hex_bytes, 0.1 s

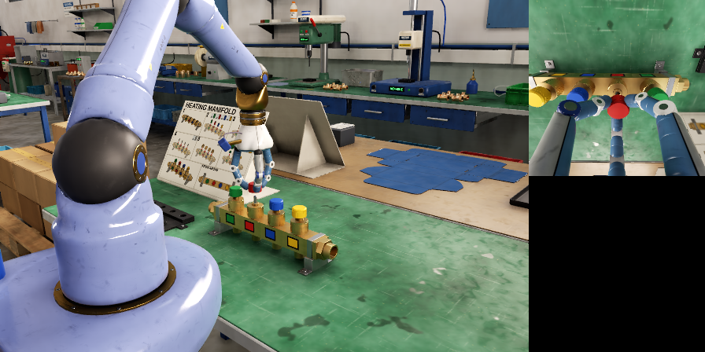R -32 356 1065, 0 100 -1, -27 0 96, 24, tips 0 -17 145, 17 11 145, -19 11 145. Base. Camera 506, -1 30 95, 100 3 0

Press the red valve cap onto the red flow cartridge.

7FD7F681D800800800EFD800800800800800800800800800800800800
